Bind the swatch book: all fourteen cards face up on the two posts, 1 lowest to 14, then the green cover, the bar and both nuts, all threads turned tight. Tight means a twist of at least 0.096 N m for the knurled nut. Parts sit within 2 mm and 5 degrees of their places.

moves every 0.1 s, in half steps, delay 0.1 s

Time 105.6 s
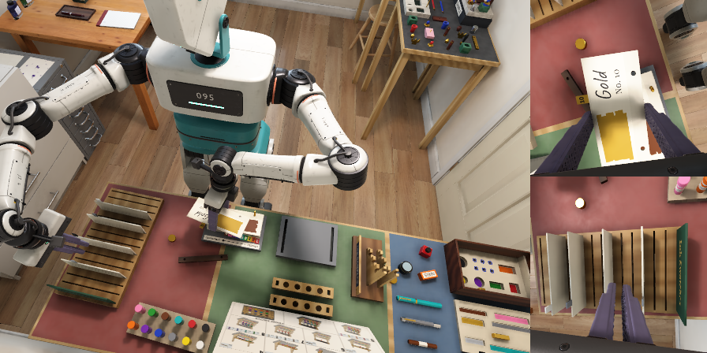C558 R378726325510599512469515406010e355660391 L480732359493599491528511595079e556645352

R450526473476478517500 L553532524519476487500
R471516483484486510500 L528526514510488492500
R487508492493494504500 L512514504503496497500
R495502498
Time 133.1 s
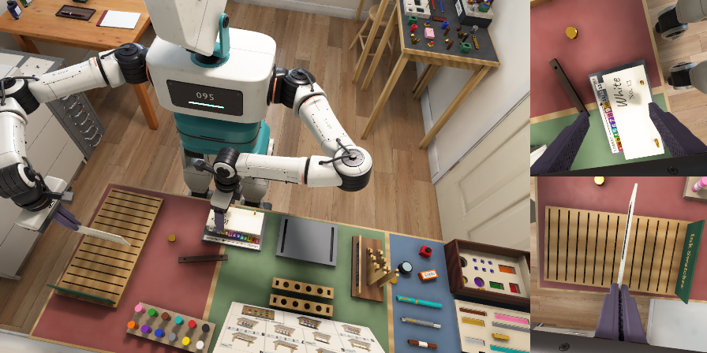C558 R380713341506600507473508404002e345656404 L477729357490599487533516593093e556647352

R578494518533532478500 L429470472474532517500
R584502518536534475500 L429470472476534517500
R587504519536536475500 L426468470476534517500
R587502519536536475500 L426466470474532517500
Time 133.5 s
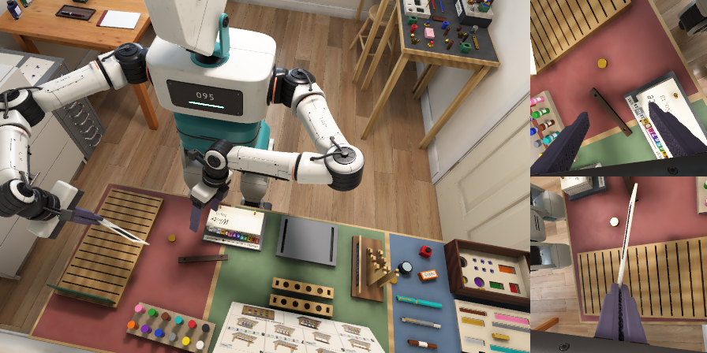C558 R398712345527592529454539420002e351659395 L461722351473593474552537577093e550644350

R586500517534534476500 L427466472475532519500
R586500515534534476500 L428468474475532519500
R583500514534534476500 L433470477476530517500e489498498
R576498512532532476500 L440472480479528513500
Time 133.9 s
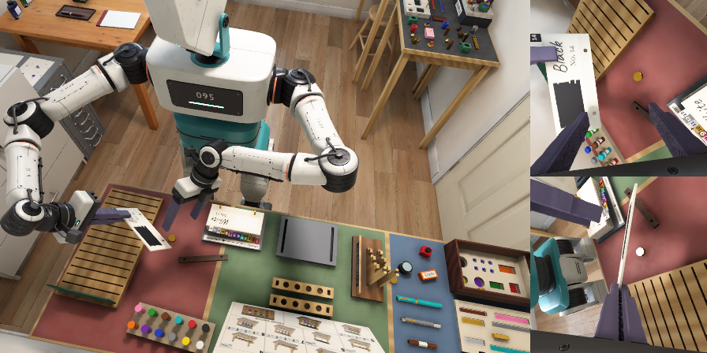C558 R417712349552575541446566448002e355665391 L445715345454582466562557554093e547644350

R558498508524526483500 L459478485486520509500
R537500504513516489500 L476488491492512507500
R518500502506508494500 L490494495
L497498499
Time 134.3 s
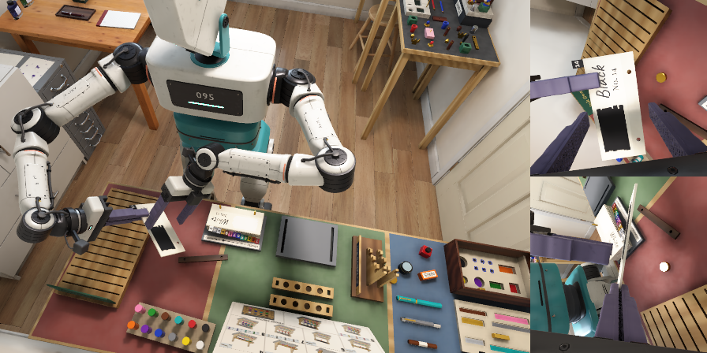C558 R426712350564564542446577465002e355669392 L439712342446577465564564542093e547644349

hold
hold
L494510496
L489518491
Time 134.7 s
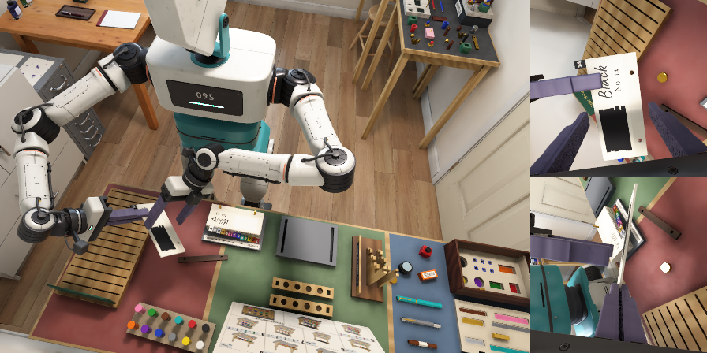C558 R425712350564564542446577465002e355669392 L438712342446577465564564543093e546645349

L487520492
L487518492500502500460
L492510494500502500460
L497502499500500500460
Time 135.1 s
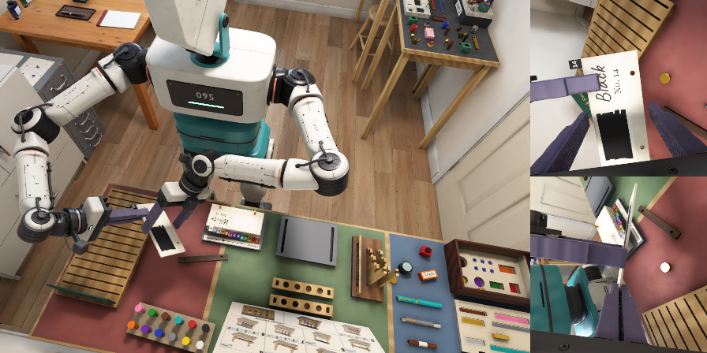C558 R425712350564564542446577465002e355669392 L436716340446577465564564542081e544647349

L501500502500498500460
R500500500500500500518 L501500502500500500490
L500500500500500500490
L500500500500500500490
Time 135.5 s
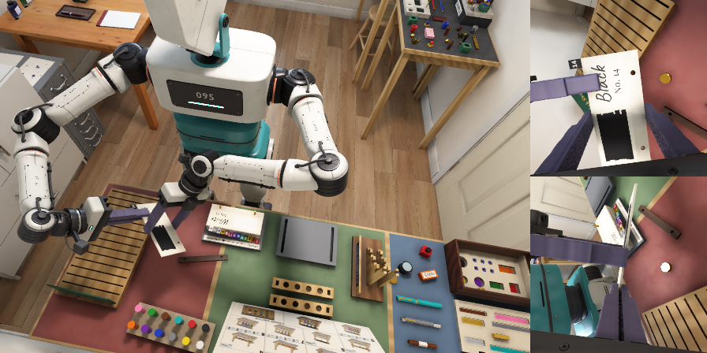C558 R425712350564564542446577465002e355669392 L436716340446577465564564542079e544647348

hold
hold
hold
R497496499
R481480488
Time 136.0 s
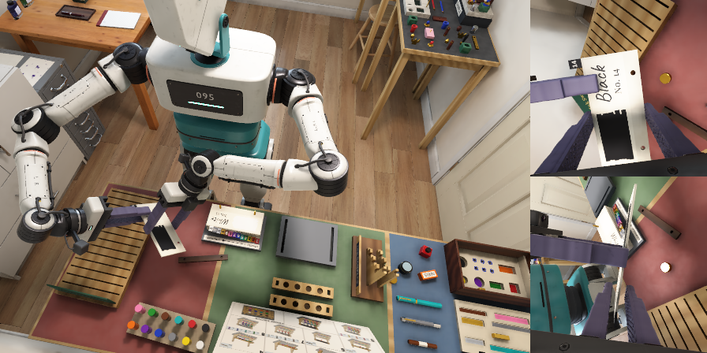C558 R425712350564564542446577465020e355669392 L436716340446577465564564542079e544647348

R461468473496498501500
R452482466491490505500 L512504504504496499500
R447508463485484512500 L527510510509488495500
R437526452477476519500 L551518519517478488500
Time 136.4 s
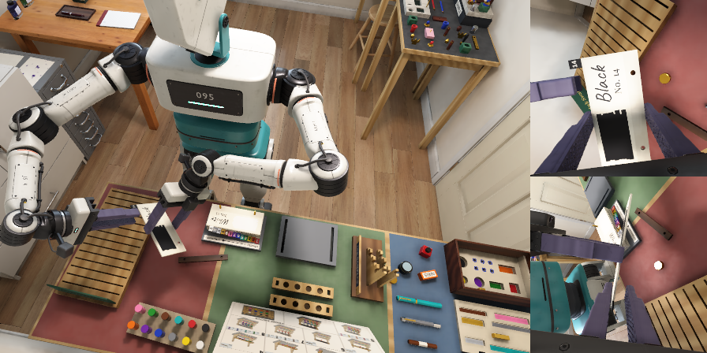C558 R417708344561568542446574459020e358665388 L438717341448578465564562545079e544647349

R423534442469470521490 L572526526524470483500
R417538436466468524500 L585532532528464482500e516494505
R416540434466466524500 L590534535529462479500e516494505
R415540432466466524500 L593534536529460479500e519496506
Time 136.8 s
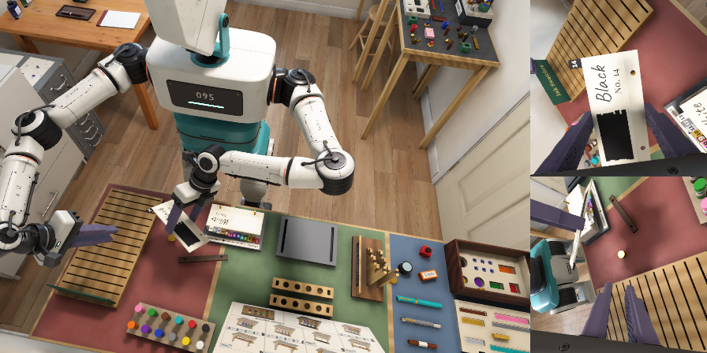C558 R400715331540584536449553433013e366660381 L454723347466589470556545570079e549646350

R415540430464466525500 L591534538529460479500
R414536428464466525500 L591532538531460479500
R416536427464468525500 L591532538531462479500
R419534431466468524500 L584532537527464480500
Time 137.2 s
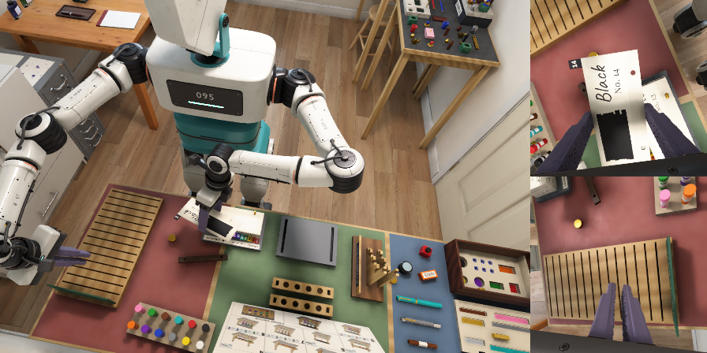C558 R384723318520595523460529413010e370659378 L471729355485597482539522589079e553647351

R427530434469470521500 L572532532524468483500
R445522449476478517500 L550530523517478488500
R466514467483486512500 L527524512510488492500
R482508485 L510514505
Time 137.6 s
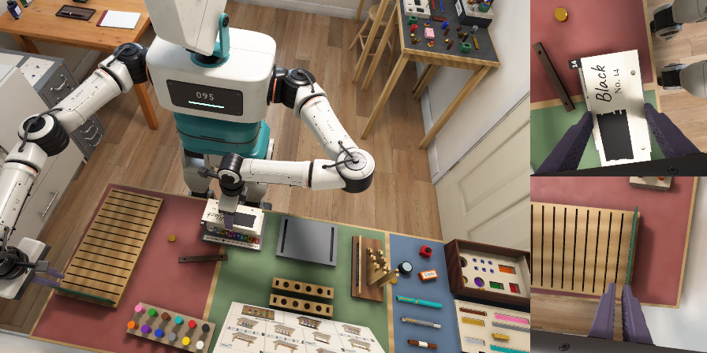C558 R368729304501600502478503402010e371659378 L488737362499600499517501599079e560651353

hold
hold
hold
R500512500 L499506498
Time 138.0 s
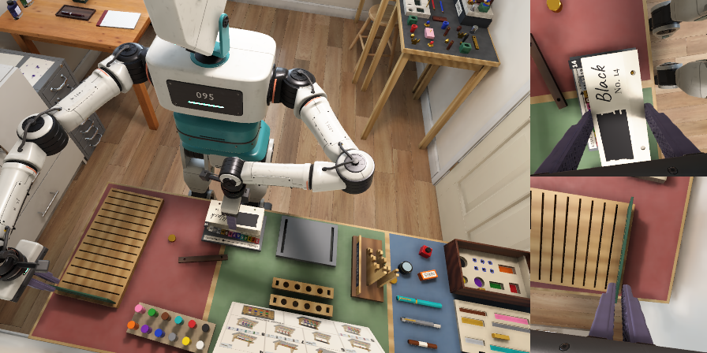C558 R367730303500600500480500402010e370659378 L488738362500600500516500599079e560652353

R500526500 L499512498499502503500
R502540499 L500516500
R501548497 L503516501e500504500
R500542500 L502514499e497498499
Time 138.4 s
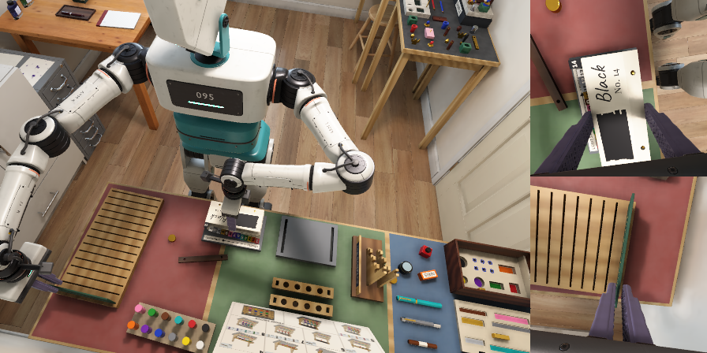C558 R367736303500600500480500402010e372663377 L488740362499600500517501599079e561653353

R498530501 L499510498e502504499
R500516500 L500506500e500506500
hold
hold
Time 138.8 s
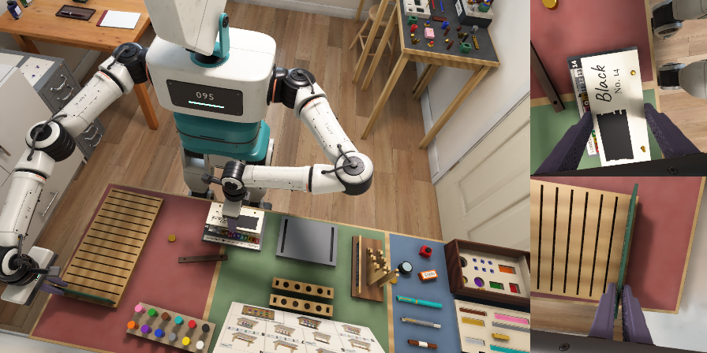C558 R367742303500600500480500402010e373665377 L488742362499600499517501599079e561654353

hold
R500500500500500500490 L500508500
L500514500500500500514
R500500500 L500510500
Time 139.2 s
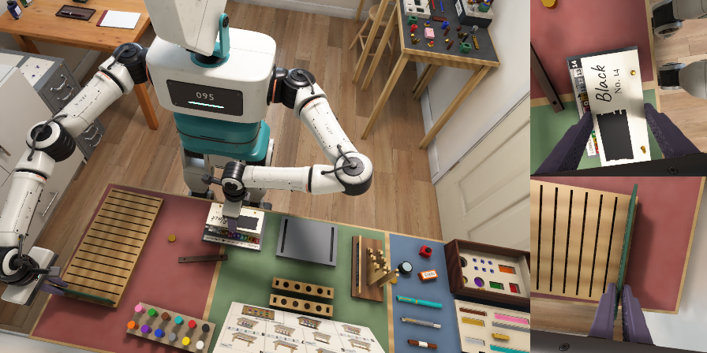C558 R367742303500600500480500402009e373665377 L489744362499600499517501599079e560655353

hold
hold
hold
hold
R500480500 L500478500
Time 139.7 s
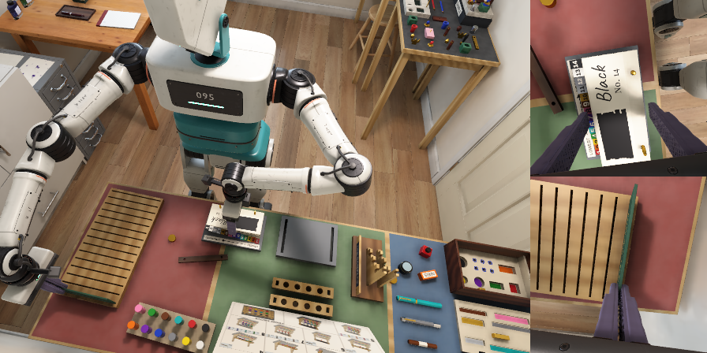C558 R367742303500600500480500402003e373665377 L488744362499600499517501599093e560655353

R500456500 L498454501
R500422500 L490446497498504501500
R501396502 L480452490492510503500
R510392509503504497500 L462462481486518509500
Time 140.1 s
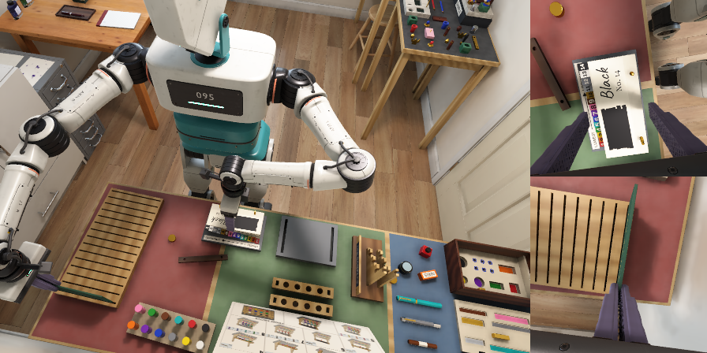C558 R367726303500600500480500402003e370658378 L486734361498600497520503598093e560649353

R524406521510510492500 L446470478481524513500
R551442544519518487500 L436472473477528514500e470480491
R576476563528526482500 L431470471475532515500
R590496577535532478500 L426468470476534517500
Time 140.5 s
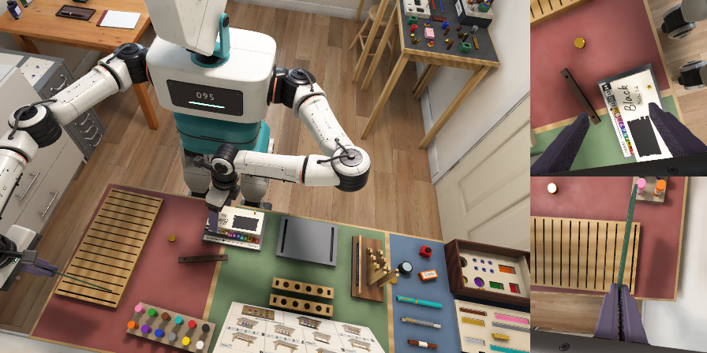C558 R377712312509599512468514406003e369652378 L473727355486597482539522589093e554646351

R598502581538536474500e487516511 L426468470477532519500
R600504582537536472500 L429468472474532517500
R602502581537536472500 L427468472474532517500
R602504581537536472500 L427468472474532517500
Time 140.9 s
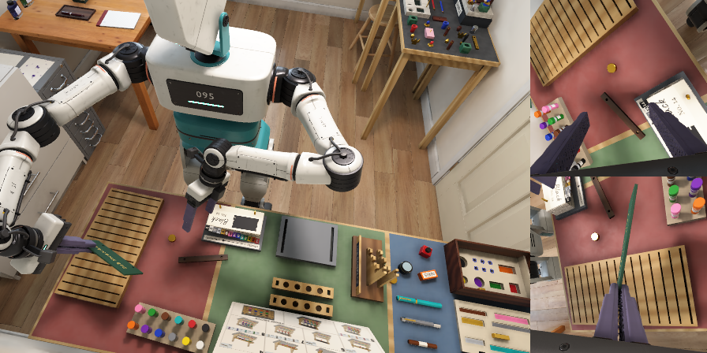C558 R399712329533589532450545426003e365657382 L457720349468590470556543571093e550644350

R601502579538536474500 L430468473476532517500
R598500576536534475500 L433468478478530516500
R591498568534532476500 L440472480480526515500
R568498551525526481500 L459480485485520512500
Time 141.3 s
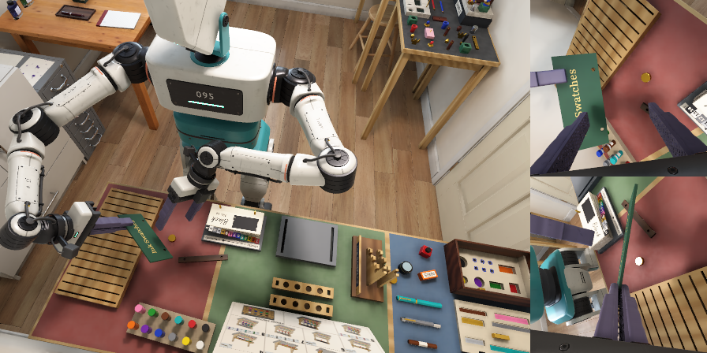C558 R420712346556571542445570454003e358666389 L442713344450580465563561548093e547645349

R543500532517518488500 L476488491492512507500
R522500516508508493500 L490494495497504503500
R508502504503502497500
R502502499
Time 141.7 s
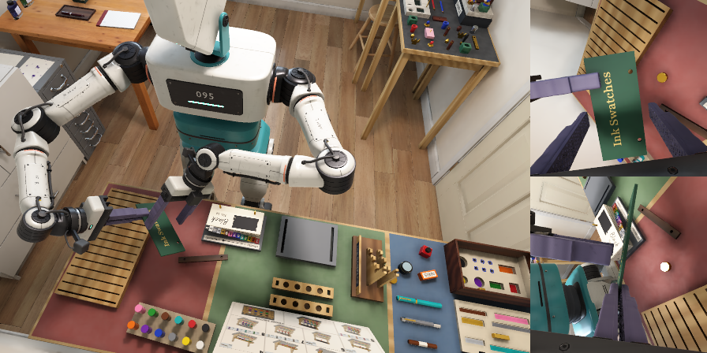C558 R425712350564565542446576464003e356669392 L439712342446577465564564542093e547646349

hold
L498502501
L492508496
L487516494e489502498
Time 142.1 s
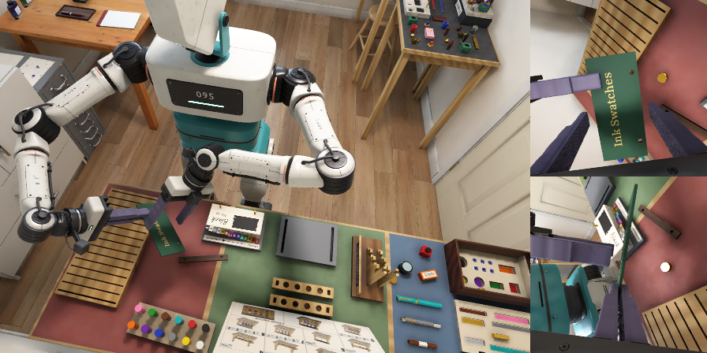C558 R425712350564565542446576464003e356669392 L438712342446577465564564543093e546646349

R500500500e496492501 L485520493
Re498492501 L485518493498500501460
L490510495499500503460
L497504499501500502460
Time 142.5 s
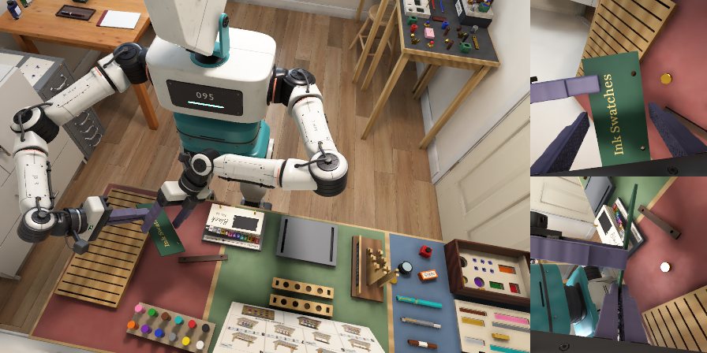C558 R425712350564565542446576464003e355668392 L435716341446576464563565542093e543648348

hold
L500498500500500500460
L498498501500500500490
R500500500500500500517 L498498501500500500490
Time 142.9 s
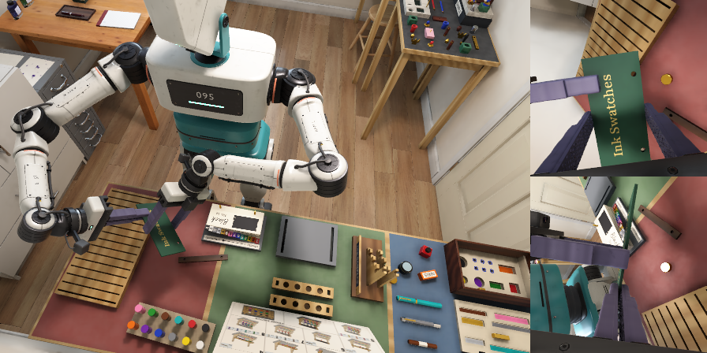C558 R425712350564564542446576464003e355668392 L435716341446576465563565542079e543648348

L500498500500500500490
hold
hold
L500500500
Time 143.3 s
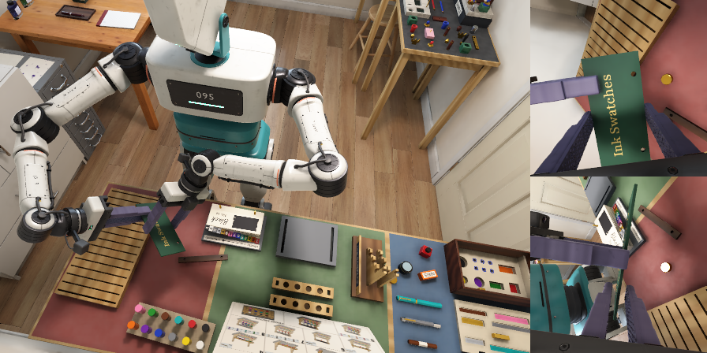C558 R425712350564564542446577464020e355669392 L435716341446576465563565542079e543648348

hold
R497498499
R479482488
R461468479498498501500 L503502501
R455478486491492505500 L512504504503496497500
R453500497485484512500 L526510508509490495500
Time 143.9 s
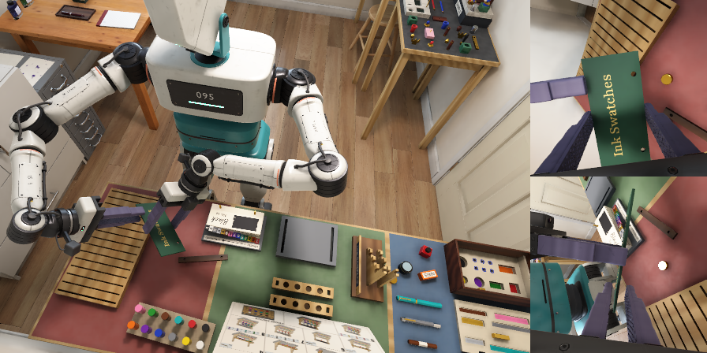C558 R420708347563565542446576463020e356666391 L436716341446577465563564543079e544648348

R441516507476476517500 L550518517518478490500
R431524513469470521490 L573528528524470483500
R425526515468468524500 L585530532527464480500
R424526513468468524500 L590532535529462479500
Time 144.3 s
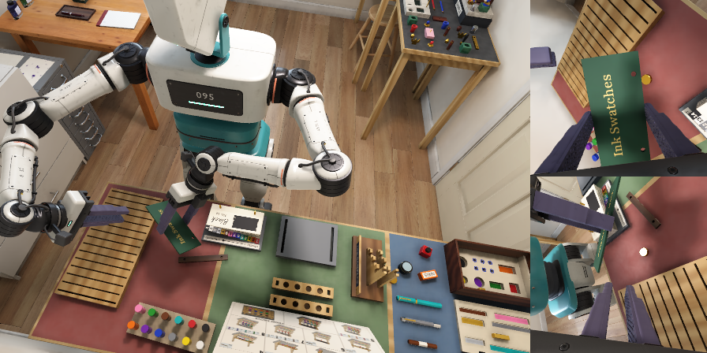C558 R406711349545581538447559439020e351662395 L448721345460586468559551562079e547647349

R425524509468466524500 L595534535531460479500
R425524509468466524500 L595534537531460479500e528498507
R425524509465468522500 L593534538531460479500e526500508
R427522508467468522500 L591532538531462479500e533506510
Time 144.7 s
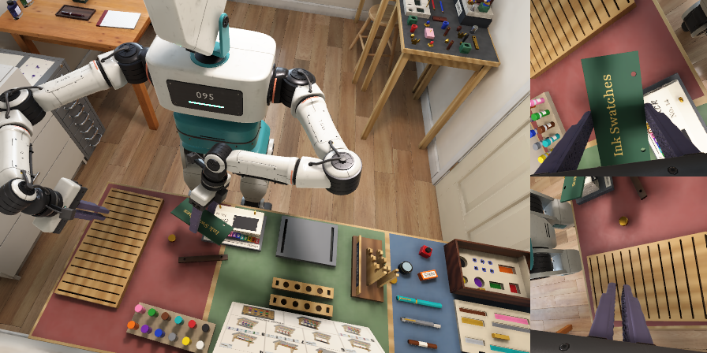C558 R392716351524593526456535417010e346661402 L466727352479595478545529585079e552648350

R430520507469468521500 L585532538527464480500
R437518507471472521500 L574532532523468481500
R453514505480480515500 L550528523517478488500
R472510503489486510500 L527524512510488492500
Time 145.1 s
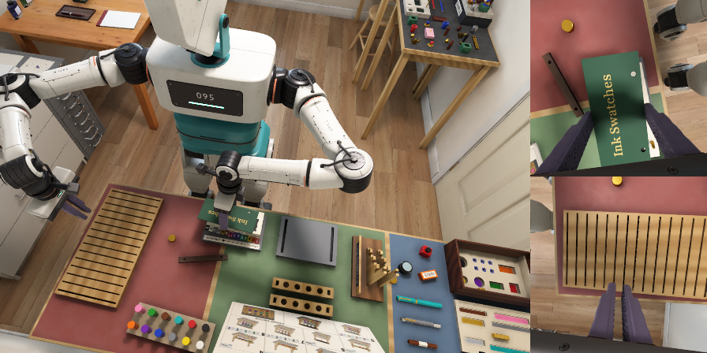C558 R376721352505600505474506404010e339660416 L485734360497600495522505597079e559650353

R487504500495494504500 L512516504
hold
R500500500500500500500
hold
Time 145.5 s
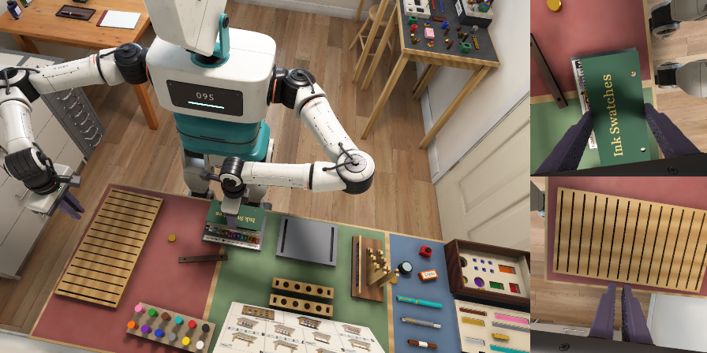C558 R372722353500600500480500402010e338660420 L488738362500600500516500599079e561652353

hold
L497506499501500502500
L497512499
L500516500
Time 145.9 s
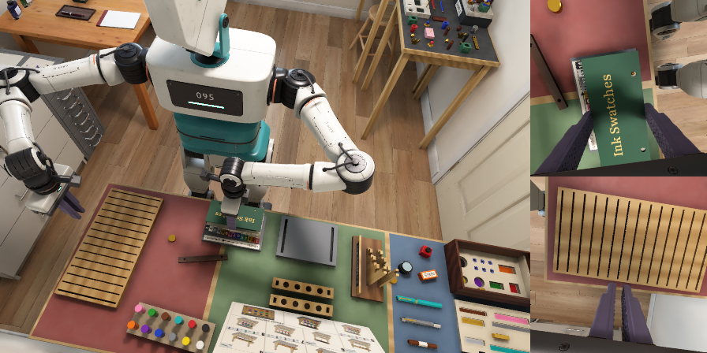C558 R372722353500600500480500402010e338660420 L488739362499600500516500599079e561653353

L501518502
L500516500
L500512500
hold
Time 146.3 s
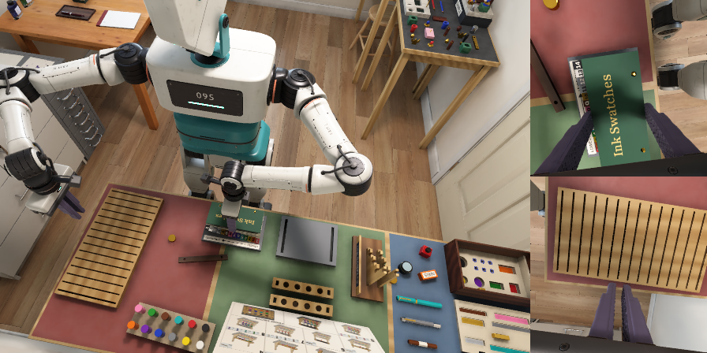C558 R372722353500600500480500402010e338660419 L488742362499600500516500599079e560655353

hold
hold
L498504501
L500508500500500500514
L500506500
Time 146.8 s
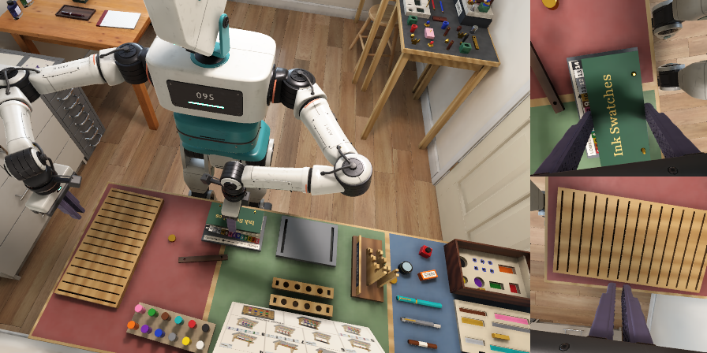C558 R372722353500600500480500402010e338660419 L488743362499600500516500599079e560656353

hold
hold
hold
hold
L499468498500500500460
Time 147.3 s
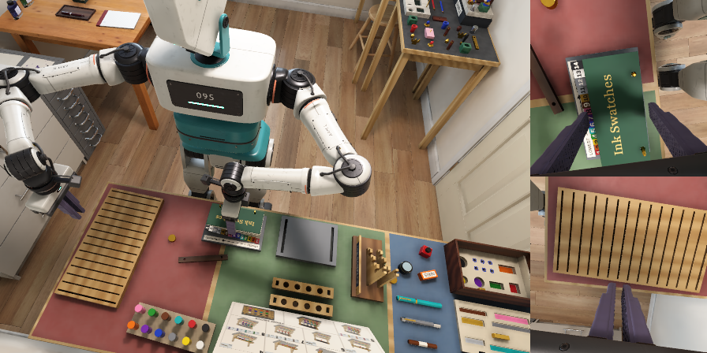C558 R372722353500600500480500402010e338660419 L488744362499600500516500599093e560656353

L496440493500498500460
L479452476500494500460
L460482452500488500500e462486488
Re499494503 L439502426500484500460
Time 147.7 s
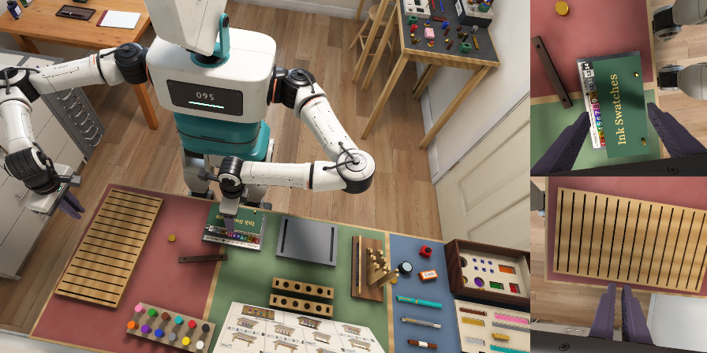C558 R372722353500600500480500402010e338660419 L485735358499600500513500599068e557651352

L424512408500480500477
L421514406500478500500
L426520413500480500500
L446538436498486501500
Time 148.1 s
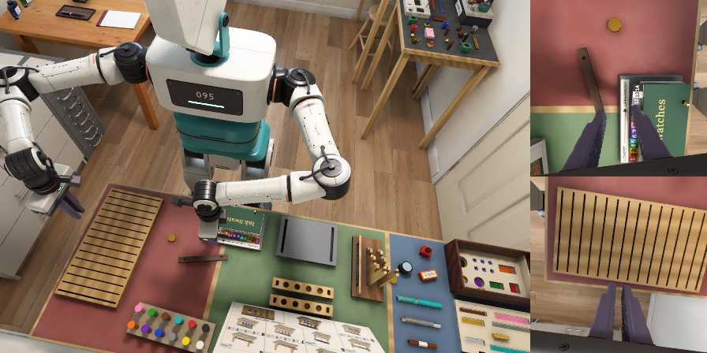C558 R372722353500600500480500402010e338659419 L469737339500600501498499600034e539654347

L468558462498492501500
L487560481498496501500
L496550493
L500528500
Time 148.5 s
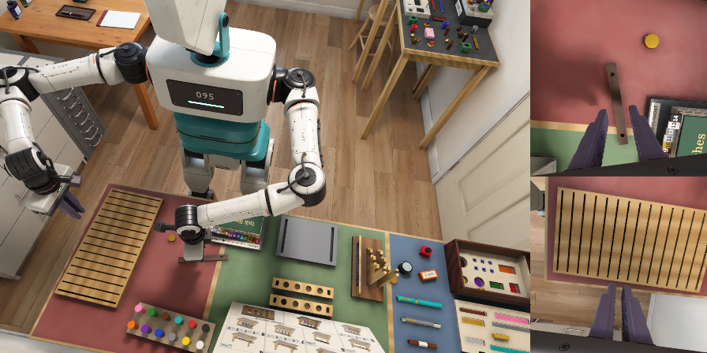C558 R372722353500600500480500402010e338659419 L463748332500600501492499600034e533661347

L500508500498500501500
hold
hold
L502514499
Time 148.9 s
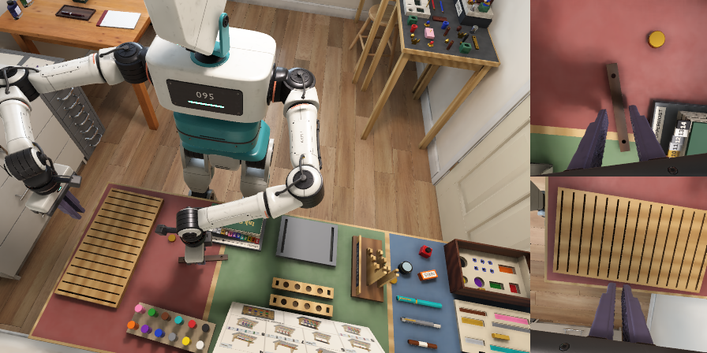C558 R372722353500600500480500402010e338659420 L463750331500600500492500600034e533661347

L502528499
L500534500
L500530500500498500500
L500518500
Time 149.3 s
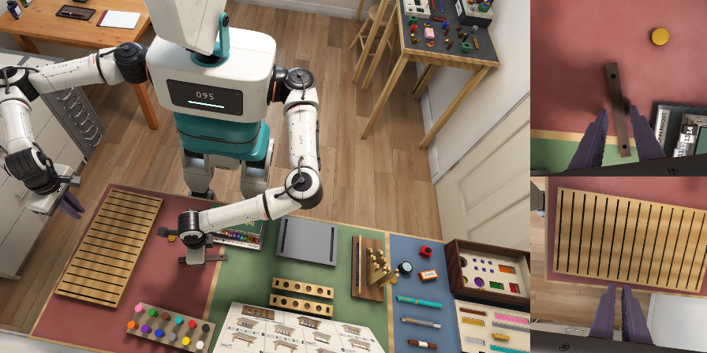C558 R372722353500600500480500402010e338659420 L463756331500600500492500600034e532665348

L500506500
hold
L500500500498500501466
hold
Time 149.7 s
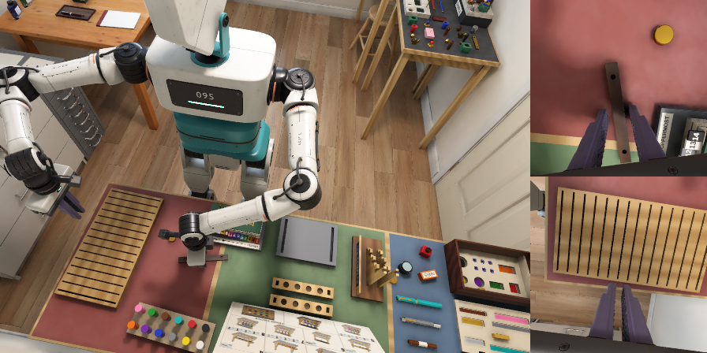C558 R372722353500600500480500402010e338659420 L463758331500600500491500600034e532665348

L500500500500500500500
hold
L500500500
hold
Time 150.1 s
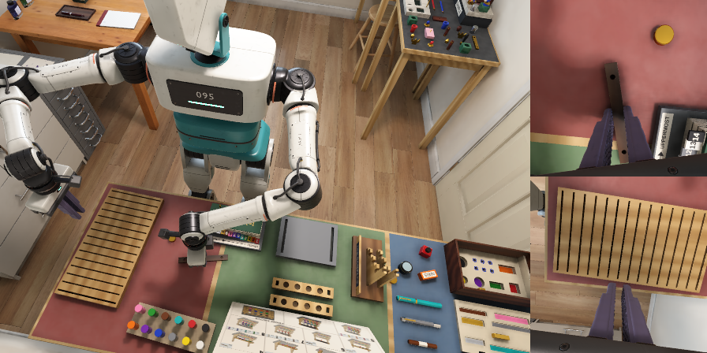C558 R372722353500600500480500402010e338659420 L463758331500600500491500600017e532665348

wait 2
L500484500
L500462500
L500430500
L504410505
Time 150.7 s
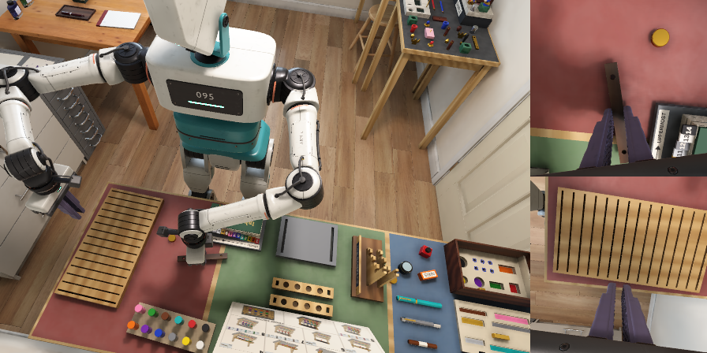C558 R372722353500600500480500402010e338659420 L463749331500600499491501600017e534661347

L516414522502504499500
L532434544502510499500
L549462568500514500500
L560484587500516500500e561478511
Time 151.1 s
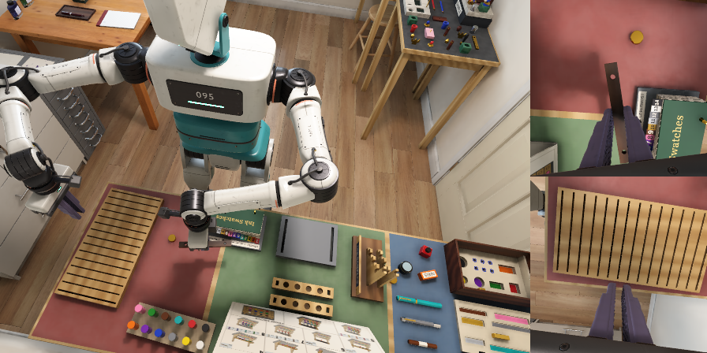C558 R372722353500600500480500402010e338659420 L469735341499600499498501600017e543652348

L567496597502518499500e562482515
L569500597504518499500
L563504591504516499500
L555508580502516499500
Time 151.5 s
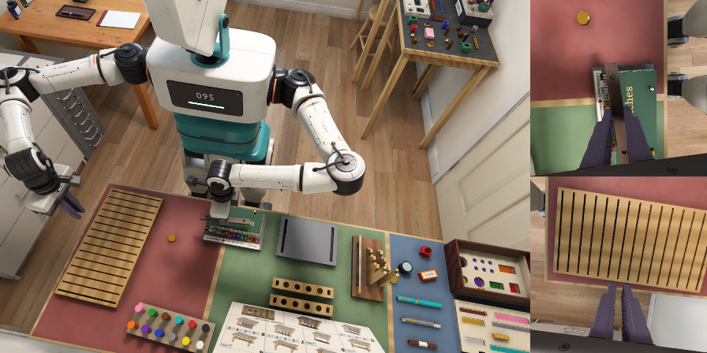C558 R372722353500600500480500402010e338659420 L482734359499600499509501600017e554650351

R500500500 L538514557502510499500
L521516531502506499500
L508510512
hold
